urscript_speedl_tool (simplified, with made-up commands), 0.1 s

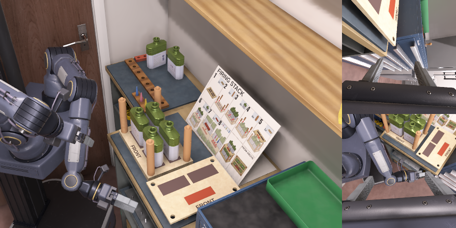R -275 861 846, 21 84 50, 93 0 -38, 110. L -117 1194 842, 92 30 -26, 19 -91 -38, 66. Base. Camera 1300, 1 67 74, 100 -1 0

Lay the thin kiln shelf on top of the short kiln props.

right: speedl(in_tool([0.000, 0.000, 0.000, 0.00, 0.00, 0.00]), a=5)
right: rq_move(0)
left: speedl(in_tool([0.142, -0.092, 0.033, -0.17, 0.87, -0.77]), a=5)
left: rq_move(101)
set_base([0.000, 0.000, 0.00])
